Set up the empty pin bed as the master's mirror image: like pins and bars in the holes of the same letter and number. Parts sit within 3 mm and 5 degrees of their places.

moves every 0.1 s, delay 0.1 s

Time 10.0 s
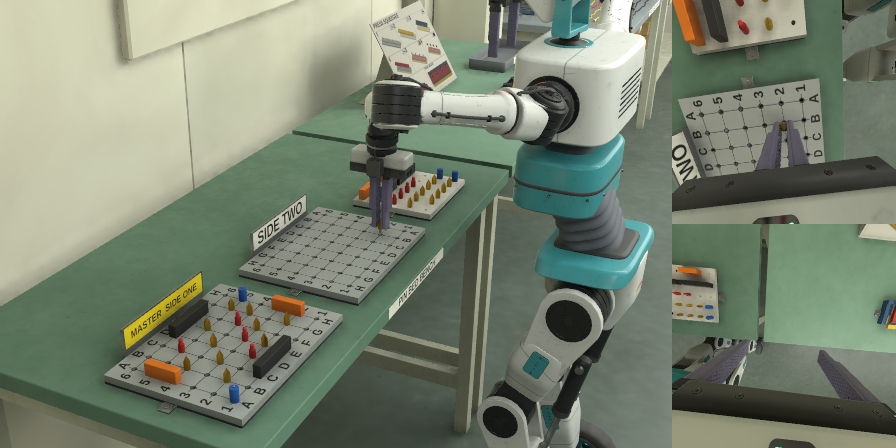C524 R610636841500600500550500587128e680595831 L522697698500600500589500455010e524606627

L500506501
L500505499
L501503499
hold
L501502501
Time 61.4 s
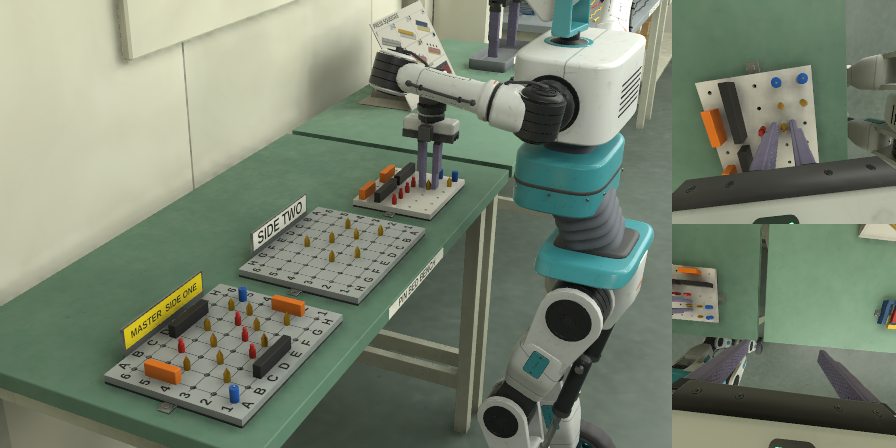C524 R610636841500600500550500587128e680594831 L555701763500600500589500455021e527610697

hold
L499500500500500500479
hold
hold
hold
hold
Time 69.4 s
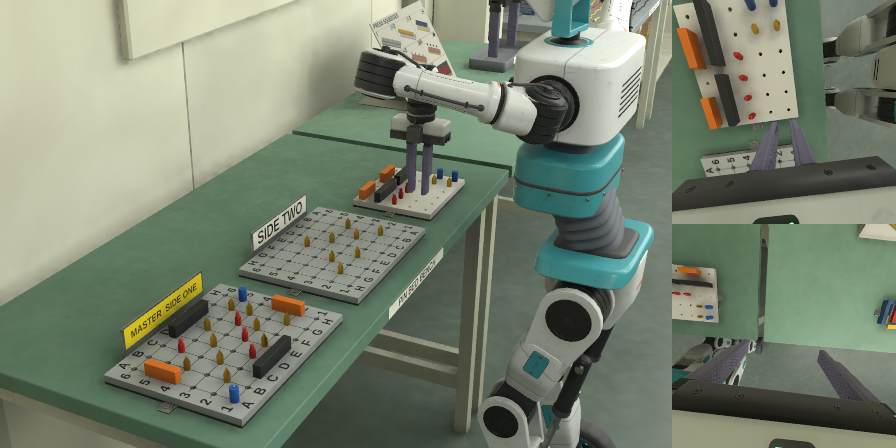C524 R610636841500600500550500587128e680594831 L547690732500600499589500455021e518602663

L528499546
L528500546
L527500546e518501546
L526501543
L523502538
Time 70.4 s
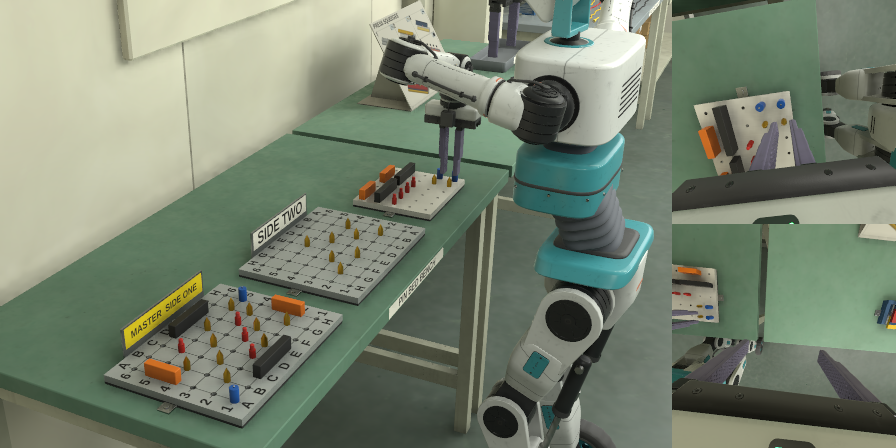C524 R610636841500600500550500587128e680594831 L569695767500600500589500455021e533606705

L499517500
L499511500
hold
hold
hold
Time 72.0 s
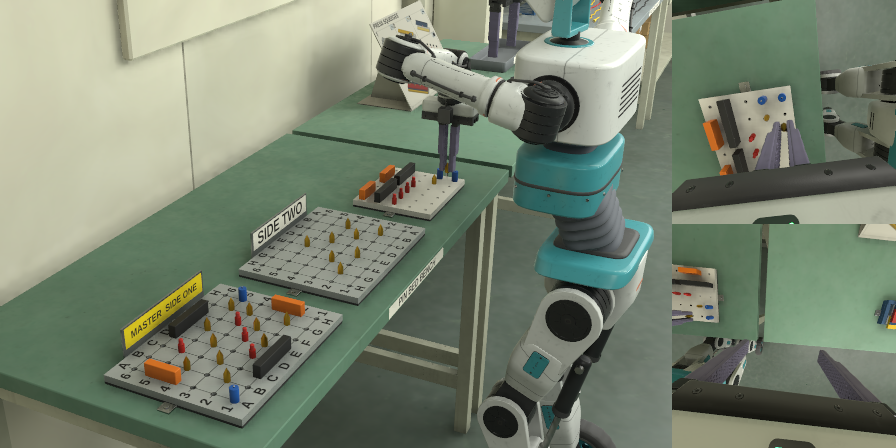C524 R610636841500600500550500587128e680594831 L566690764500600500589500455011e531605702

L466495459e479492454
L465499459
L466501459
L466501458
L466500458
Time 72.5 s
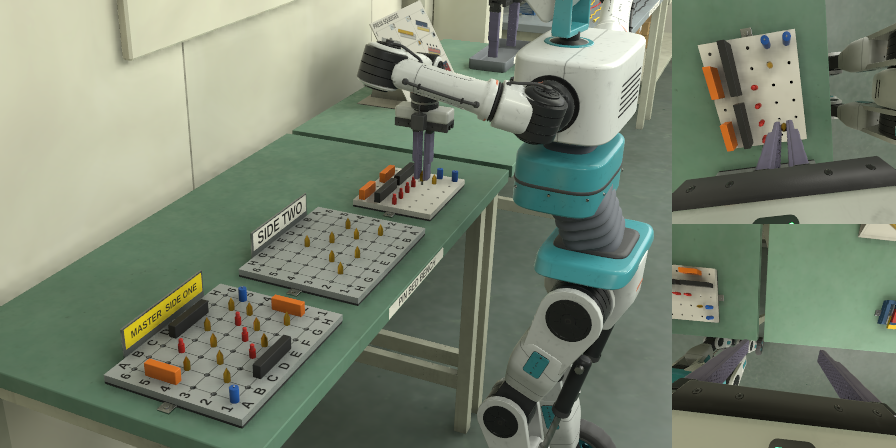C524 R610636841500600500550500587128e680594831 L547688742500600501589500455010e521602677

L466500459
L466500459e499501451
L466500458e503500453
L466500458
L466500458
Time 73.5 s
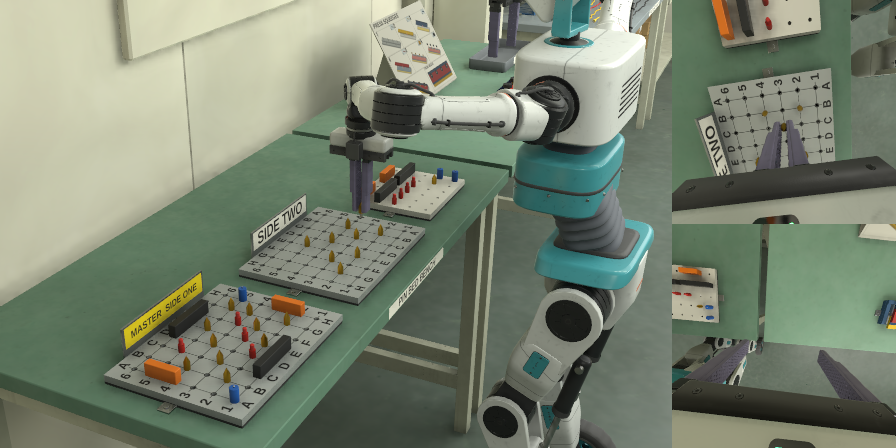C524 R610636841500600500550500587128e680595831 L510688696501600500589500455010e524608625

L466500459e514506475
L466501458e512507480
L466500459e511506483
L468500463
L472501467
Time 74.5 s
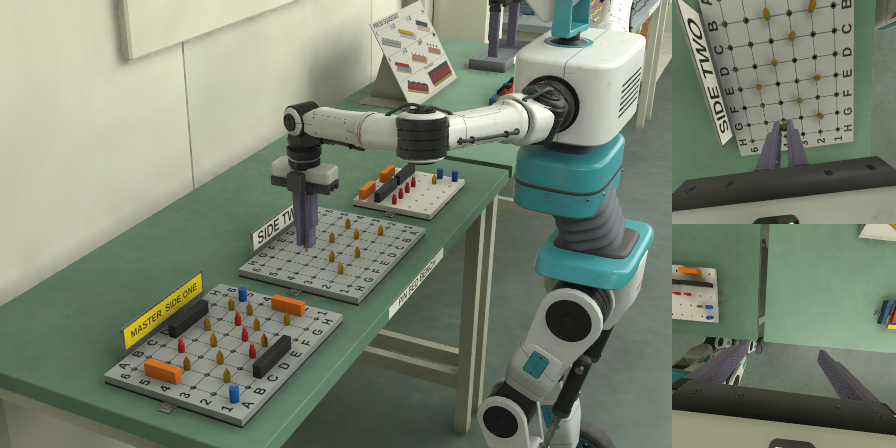C524 R610636841500600500550500587128e680594831 L482692663500600500589500455010e534614609

L500517500
L500510500
hold
hold
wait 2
L500503500
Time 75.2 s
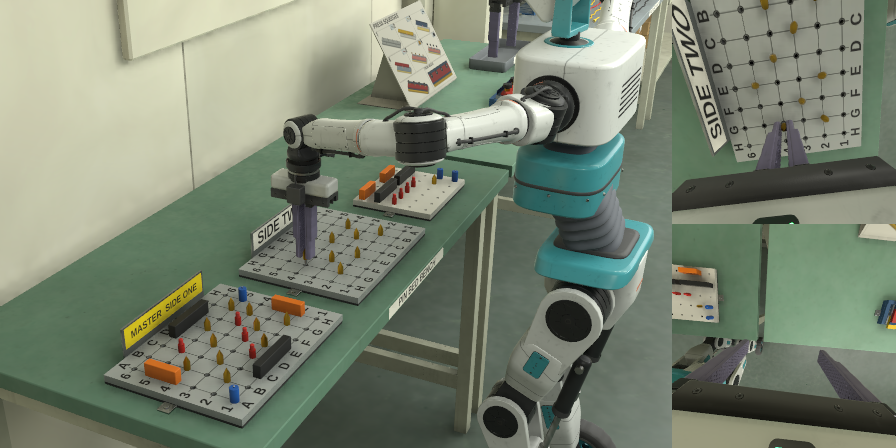C524 R610636841500600500550500587128e680594831 L482697663500600500589500455010e533615610

L500506500
L500506500
hold
L501502500
L501502501
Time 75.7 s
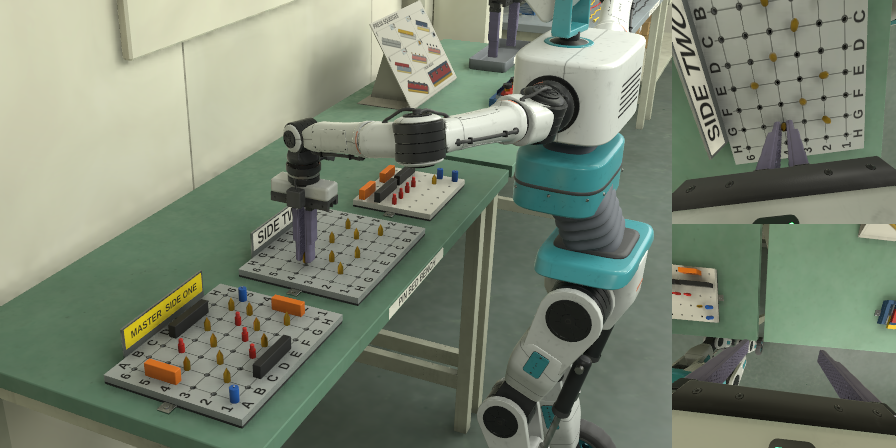C524 R610636841500600500550500587128e680594831 L482699663500600500589500455010e533616610

L500505500
L500506500
L500504500
hold
hold
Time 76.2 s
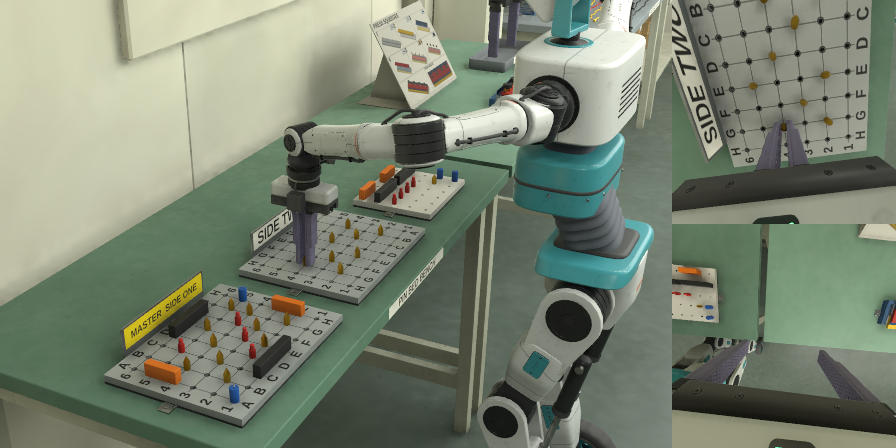C524 R610636841500600500550500587128e680594831 L482701663500600500589500455010e533616610

L500501500500500500511
hold
hold
hold
L500494500
L500483500
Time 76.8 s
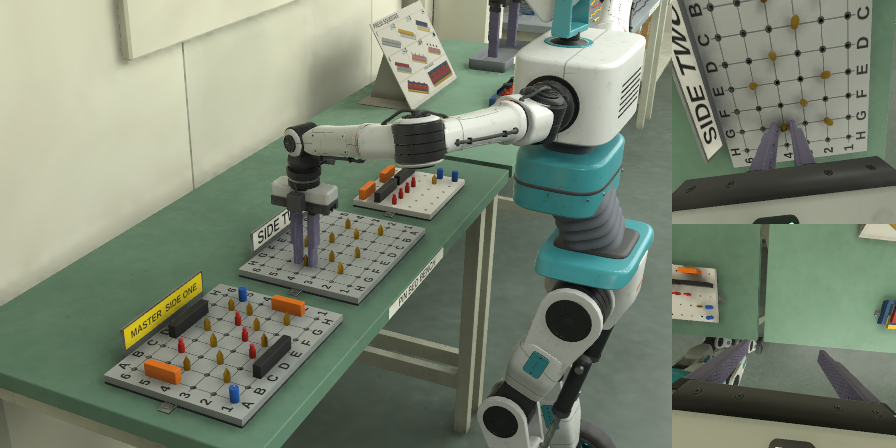C524 R610636841500600500550500587128e680594831 L482702663500600500589500455021e533616610

L502476504
L508477511e500491501
L516483522e497491505
L524490535e494492509
L530495542e490493515
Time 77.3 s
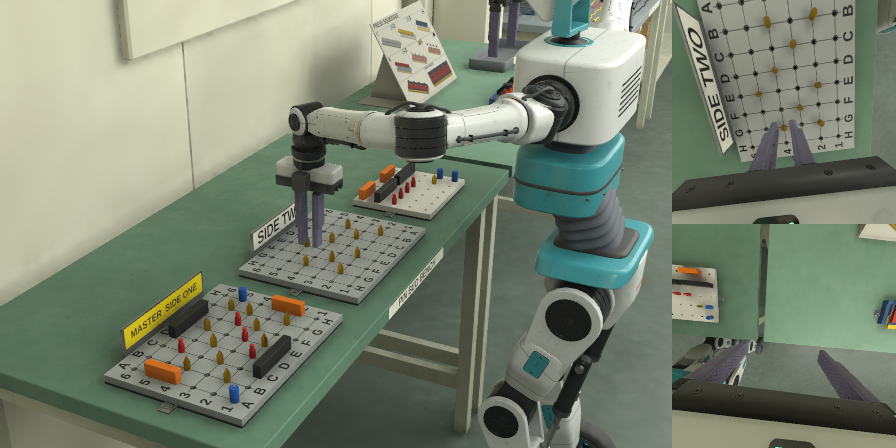C524 R610636841500600500550500587128e680594831 L486691668500600500589500455021e533613610

L531498544
L532500544
L532500545
L531500545
L531500544e486491533
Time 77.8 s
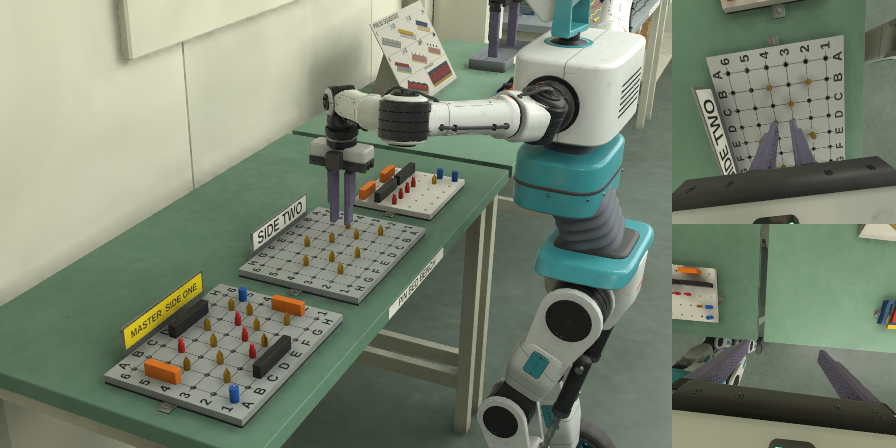C524 R610636841500600500550500587128e680594831 L503690692500600499589500455021e526609622

L532500544e487490536
L531500544e488493540
L531500544e490495541
L531500544e493494544
L532500544
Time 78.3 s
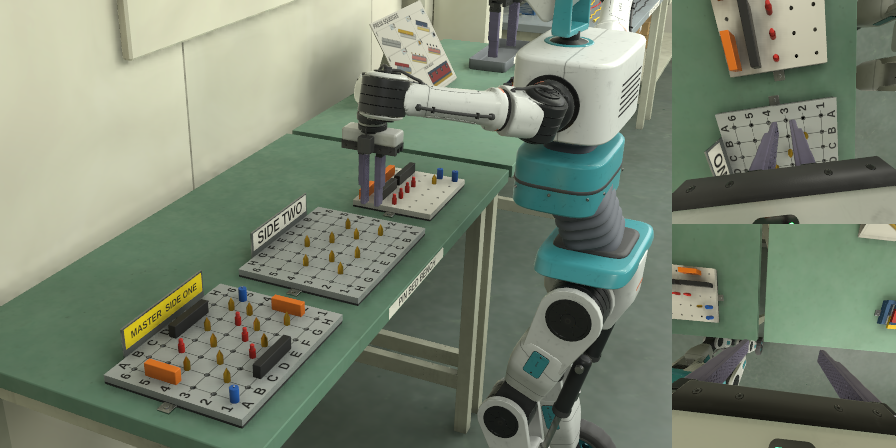C524 R610636841500600500550500587128e680594831 L520690716500600499589500455021e519605643

L531499544
L531500544
L531500544
L531500544
L531500544e511499547
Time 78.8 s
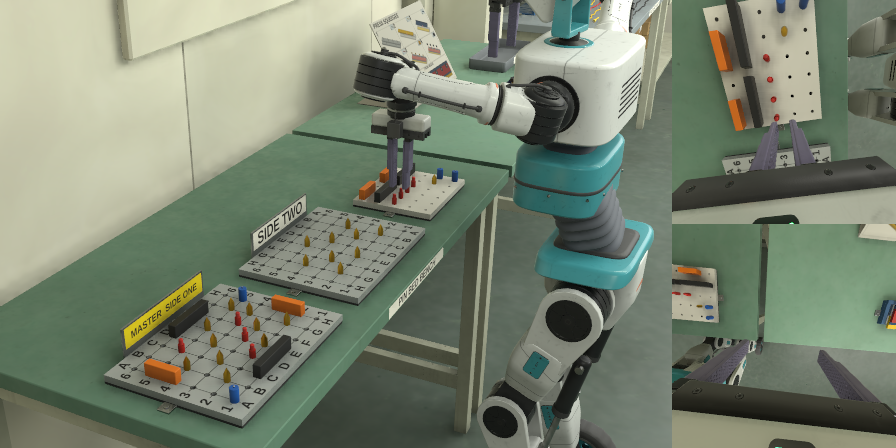C524 R610636841500600500550500587128e680594831 L537690740500600499589500455021e519604670

L531500544e515499547
L531499544
L530501542
L526503537
L520505528
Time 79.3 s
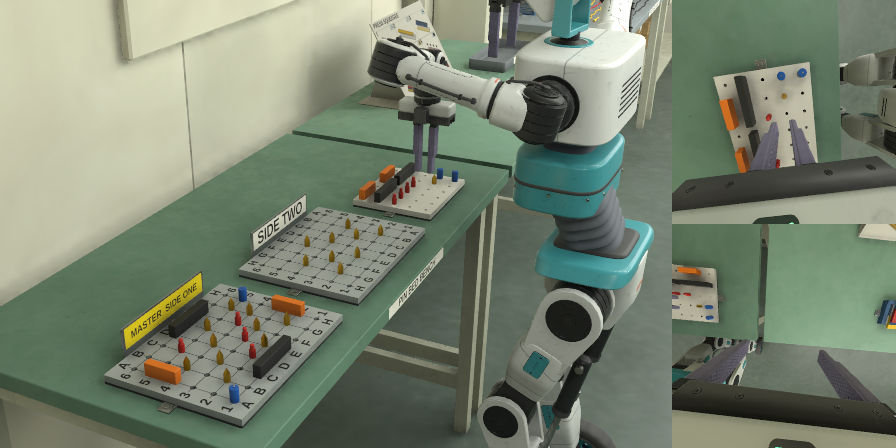C524 R610636841500600500550500587128e680594831 L554690764500600499589500455021e528605696

L511508516
L504513507
L501519502
L500520500
L500517500
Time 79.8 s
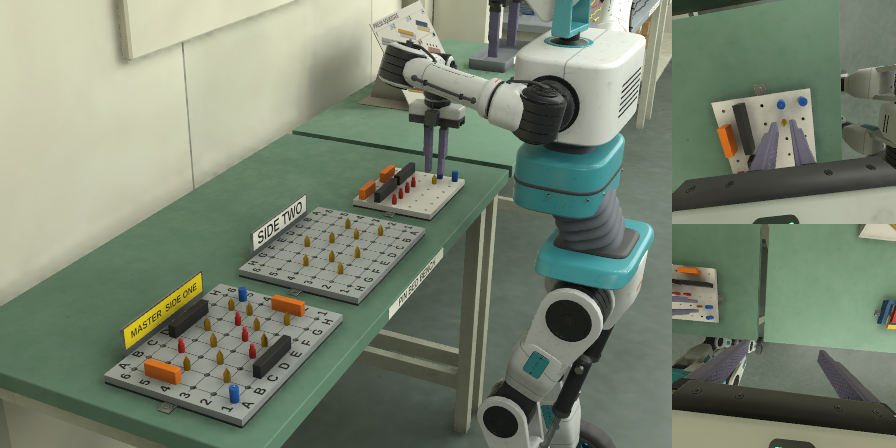C524 R610636841500600500550500587128e680594831 L560696772500600499589500455021e533610705

L500511500
hold
hold
hold
L499500500500500500479
hold
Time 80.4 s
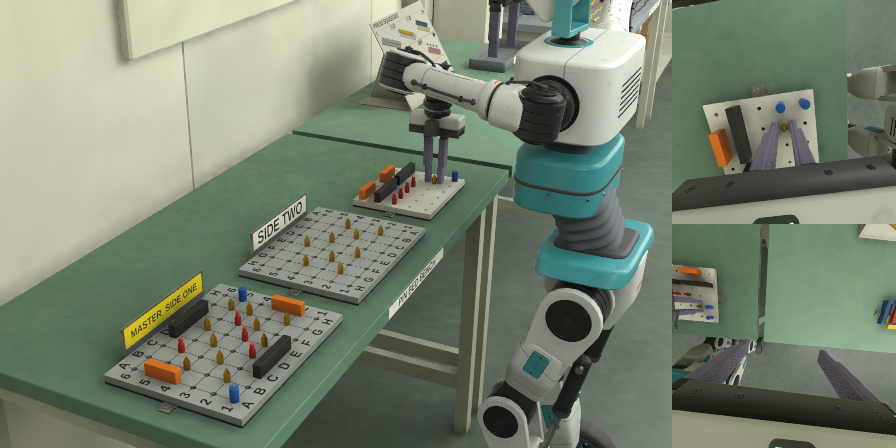C524 R610636841500600500550500587128e680594831 L560701772500600500589500455021e533612705

hold
hold
hold
L500500500
hold
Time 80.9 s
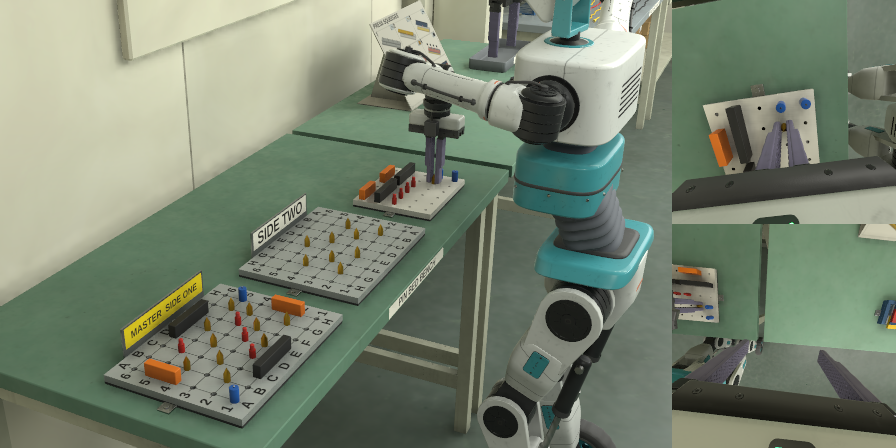C524 R610636841500600500550500587128e680594831 L560701772500600500589500455010e533612705

hold
L500494500
L500485500
L498476498
L494472493
L486476483
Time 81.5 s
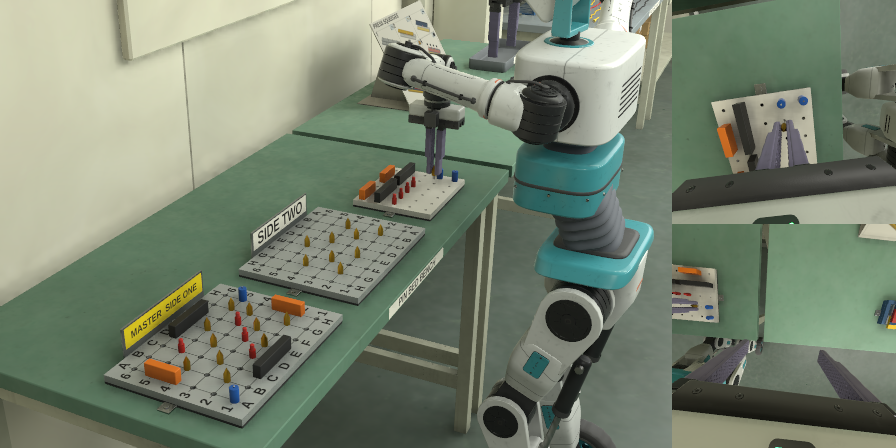C524 R610636841500600500550500587128e680594831 L559694771500600500589500455010e532609704

L475484470
L468492461
L465497458e480493453
L466500458e484495454
L466501459e487498455
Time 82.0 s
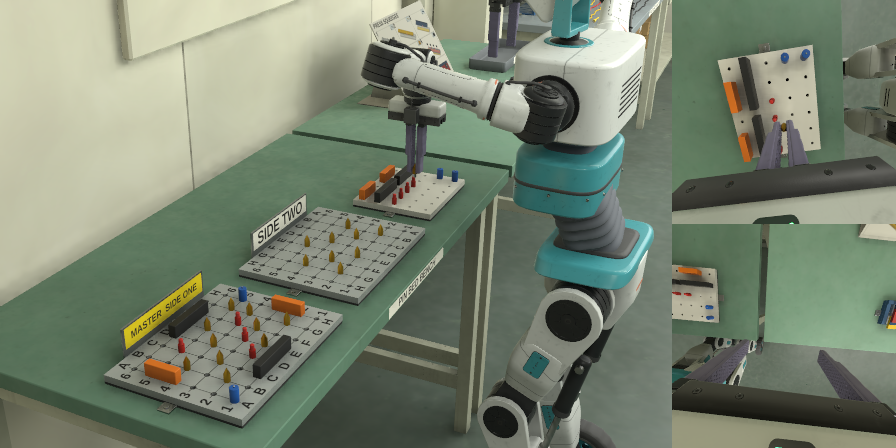C524 R609636841500600500550500587128e680594831 L544688753500600501589500455010e523603685

L466501458e490499454
L466500458
L466500459
L466500459
L465500459
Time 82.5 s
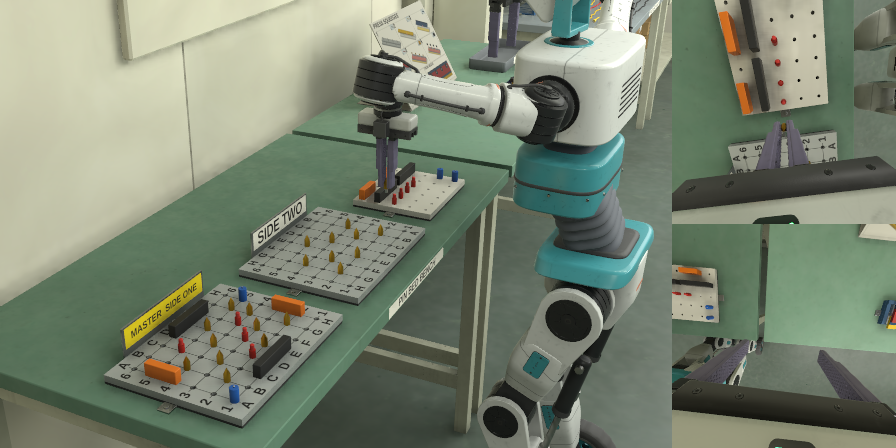C524 R610636841500600500550500587128e680594831 L526688730500600500589500455010e518604660

L465500459
L466500458
L466500458e508503463
L466500459e509503467
L466500459e510503470
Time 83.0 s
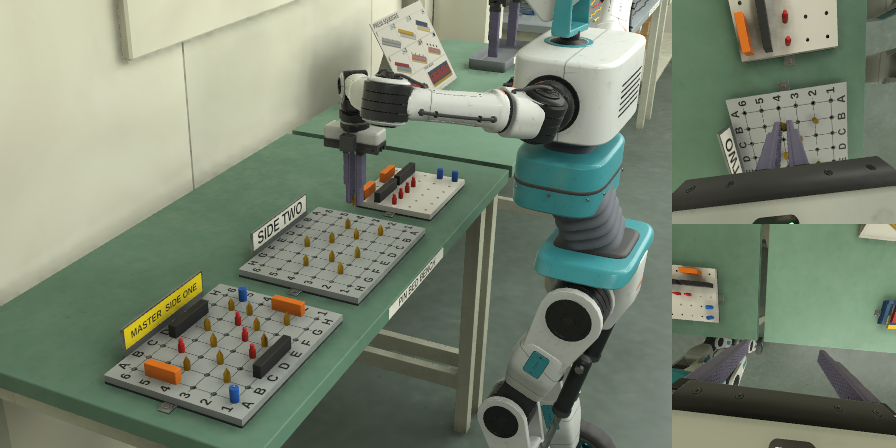C524 R610636841500600500550500587128e680594831 L505688706500600500589500455010e521607633

L466501459
L465500459
L466500459
L466500459
L467500461
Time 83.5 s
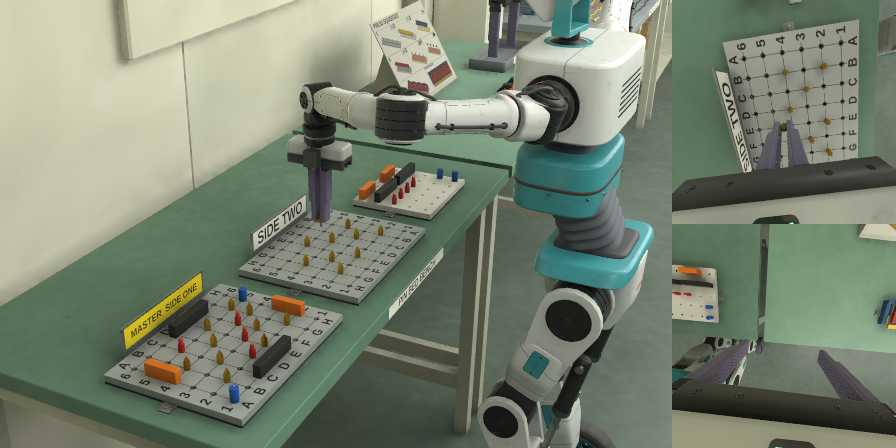C524 R610636841500600500550500587128e680594831 L488688685500600500589500455010e526610622

L470501464
L476502470
L482505477e502500497
L488509486
L493513493
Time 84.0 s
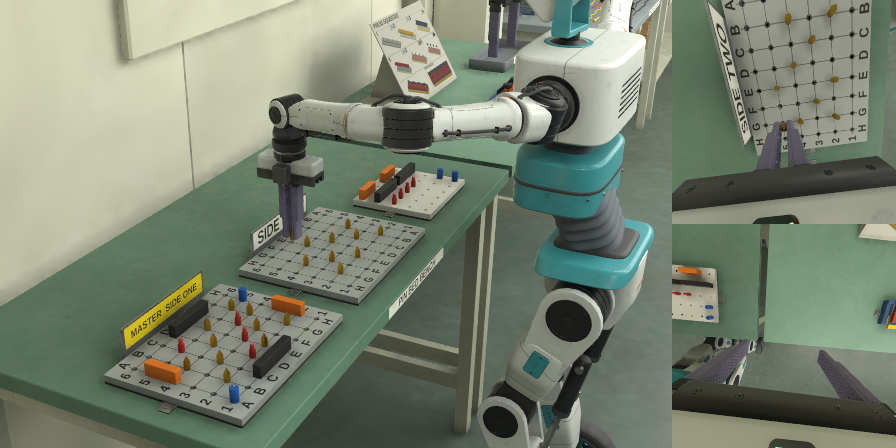C524 R610636841500600500550500587128e680595831 L474690668500600500589500455010e528612617

L497516497
L499518499
L499514500
L500507500
hold
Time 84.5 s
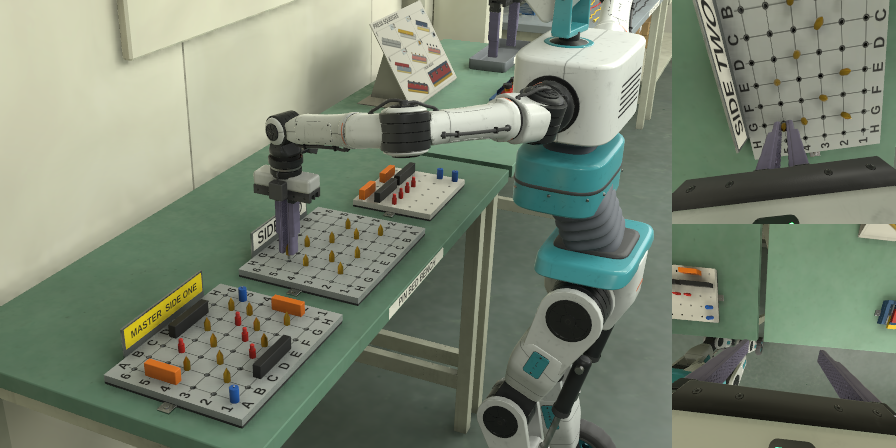C524 R610636841500600500550500587128e680594831 L473697667500600500589500455010e527614618

hold
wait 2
L500503500
L500506500
L500505500
L501503499
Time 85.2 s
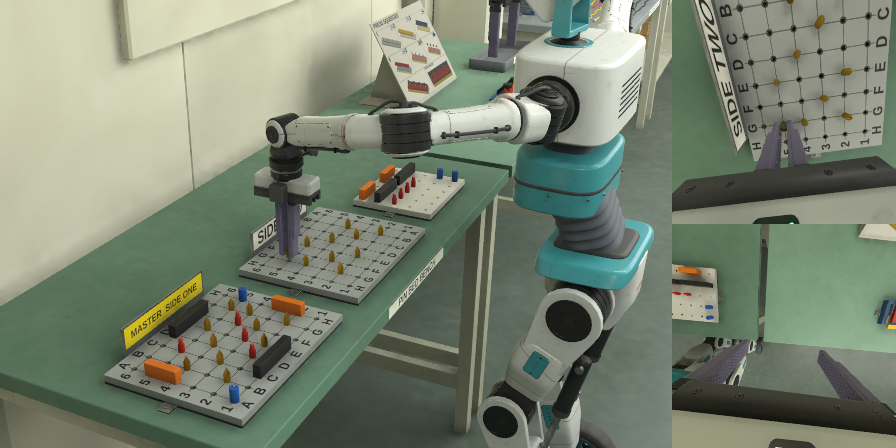C524 R610636841500600500550500587128e680594831 L473699667500600500589500455010e527615618

L501502500
L501502500
L500504500
L500507500
hold
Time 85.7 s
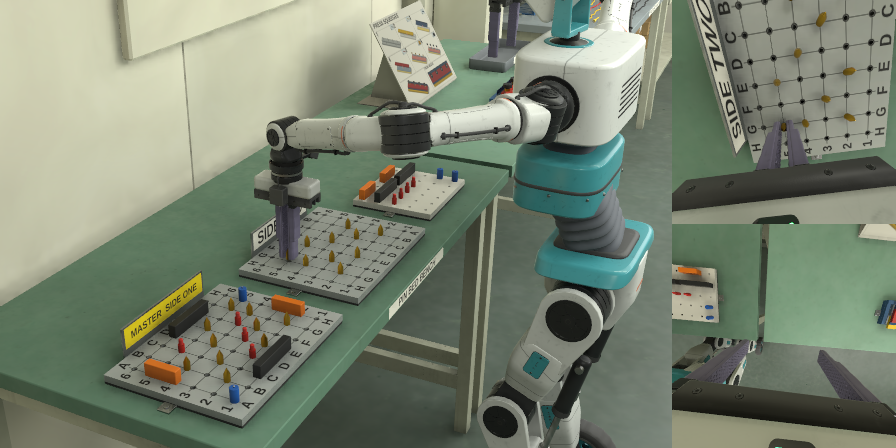C524 R610636841500600500550500587128e680594831 L473700667500600500589500455010e527615618

hold
hold
hold
L500501500500500500511
hold
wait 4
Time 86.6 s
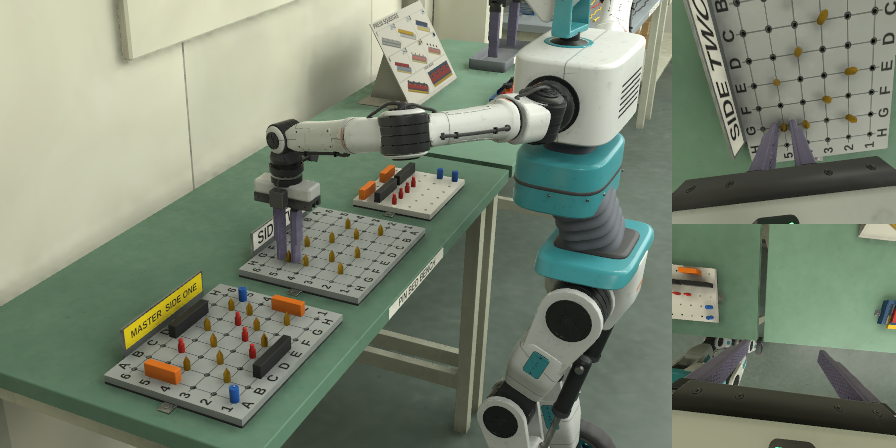C524 R610636841500600500550500587128e680594831 L473702667500600500589500455021e527616619

L500494500
L500483500
L503476503
L508476510
L516482521
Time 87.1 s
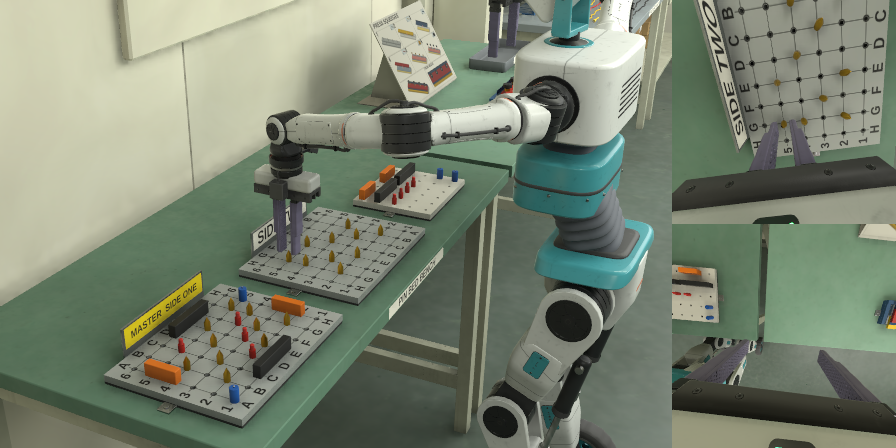C524 R610636841500600500550500587128e680594831 L474696668500600500589500455021e528614618

L525490533e498492505
L531496539e495492510
L533498540e493494514
L533500540e492494517
L533500541501500499500
